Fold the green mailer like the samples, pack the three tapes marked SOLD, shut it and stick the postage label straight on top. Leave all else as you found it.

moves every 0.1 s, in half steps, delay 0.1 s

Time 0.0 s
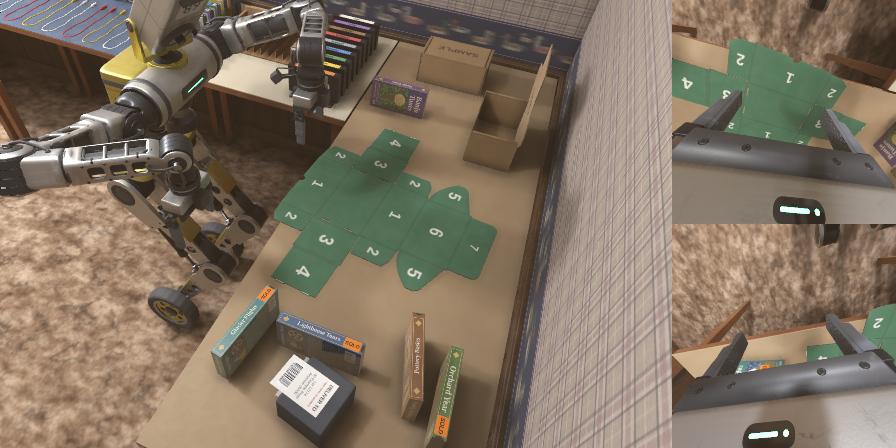C549 R431715431500600500536500593110e360661417 L494701506500600500536500593110e491658577

hold
R501500499
R506500497500498497500
R516502497499496490500
R527502494499494484500
R539502492498492477500
R549500488497488470500e493532493
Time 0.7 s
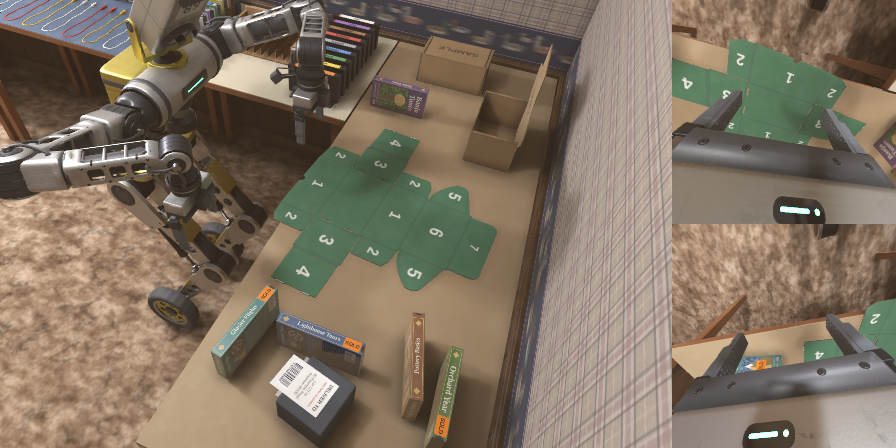C549 R434715431506600500534498594110e360663417 L494701506500600500536500593110e491658577

R559496488498486464500e490536492
R569490487495484459500e495542491
R579482486493480453500e496550490
R587474486490478447500e499556490
R593460487486476440500e503562492
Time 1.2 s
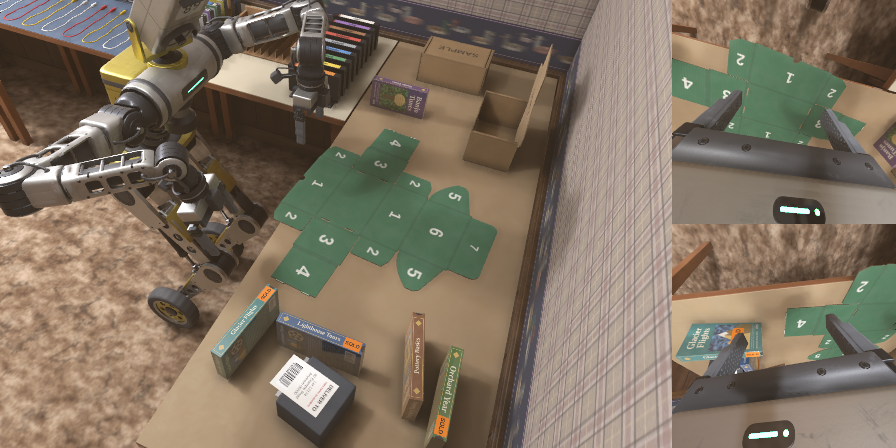C549 R451713427540592499518493598110e359673415 L494701506500600500536500593110e491658577

R595446490482476435500e509570492
R595430495477474432500e516572491
R592414501471474426500e523578496
R587396508467476422500e530580497
R573382515462478419500e537580502
